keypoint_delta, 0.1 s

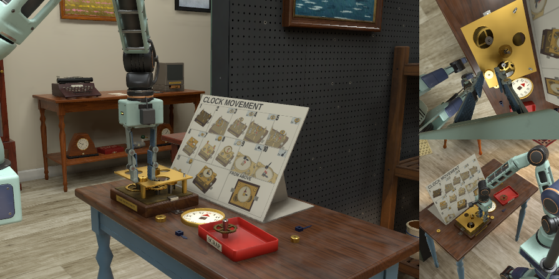R -166 294 1078, 0 100 1, 86 -1 51, 33. Base. Camera 395, 0 19 98, 100 -1 0

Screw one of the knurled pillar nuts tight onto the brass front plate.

R501500500514501478483501522 B500500500
